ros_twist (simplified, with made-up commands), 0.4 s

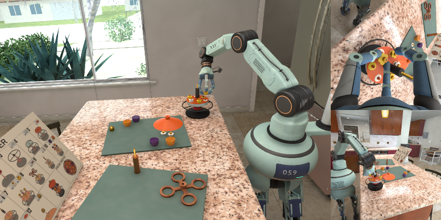R -411 -319 1064, 67 -9 -74, 25 -91 34, 35, tips 0 -20 146, 27 16 147, -20 15 149. Base. Camera 962 -502 1590, -91 -4 -42, -2 100 -6

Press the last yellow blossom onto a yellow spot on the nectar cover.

twist: {linear: {x: -0.066, y: -0.022, z: -0.029}, angular: {x: -0.09, y: -0.02, z: -0.06}}
gripper: {position: 0.020}
thumb: {thumb_x: 0.000, thumb_y: 0.000, thumb_z: 0.000}
index: {index_x: 0.000, index_y: 0.000, index_z: 0.000}
middle: {middle_x: 0.000, middle_y: 0.000, middle_z: 0.000}
cmd_vel: {linear: {x: 0.000, y: 0.000}, angular: {z: 0.000}}
